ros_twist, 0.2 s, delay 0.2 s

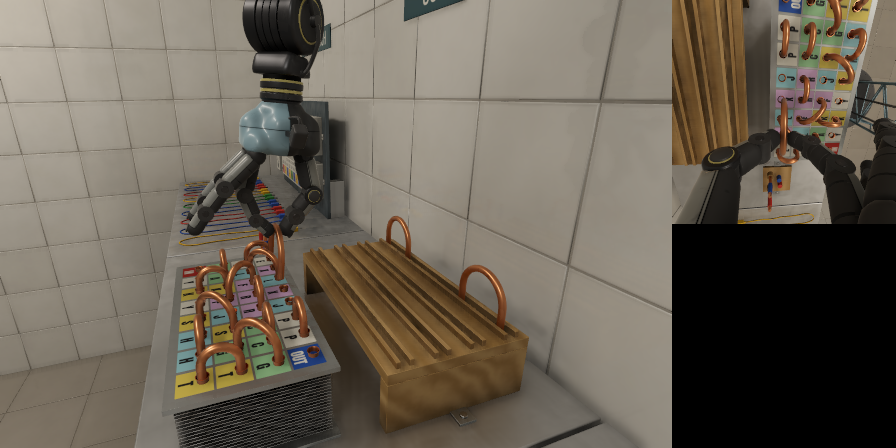R 605 -76 197, -11 -1 -99, -99 0 11, 6, tips 0 -17 176, 30 116 164, 0 13 178, -30 116 164. Camera 512 -628 382, 31 89 -32, 94 -33 -2

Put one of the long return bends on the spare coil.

twist: {linear: {x: -0.003, y: 0.002, z: -0.002}, angular: {x: 0.02, y: 0.02, z: 0.00}}
gripper: {position: 0.000}
thumb: {thumb_x: 0.000, thumb_y: 0.000, thumb_z: 0.000}
index: {index_x: 0.000, index_y: 0.000, index_z: 0.000}
middle: {middle_x: 0.000, middle_y: 0.000, middle_z: 0.000}
ring: {ring_x: 0.000, ring_y: 0.000, ring_z: 0.000}
